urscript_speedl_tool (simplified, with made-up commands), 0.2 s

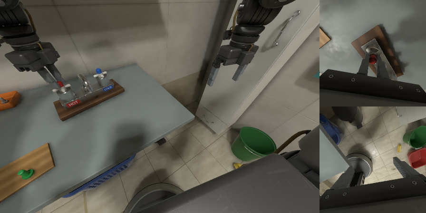R 251 225 367, 0 100 0, 95 0 31, 110. L -380 222 341, 0 100 1, 0 -1 100, 20. Base. Head -18 45. Camera 343, 0 71 70, 100 0 0

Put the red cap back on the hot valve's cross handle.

right: speedl(in_tool([0.000, 0.000, 0.000, 0.00, 0.00, 0.00]), a=5)
right: rq_move(0)
left: speedl(in_tool([0.000, 0.000, 0.000, 0.00, 0.00, 0.00]), a=5)
left: rq_move(163)
set_base([0.000, 0.000, 0.00])
set_head([0.00, 0.00])
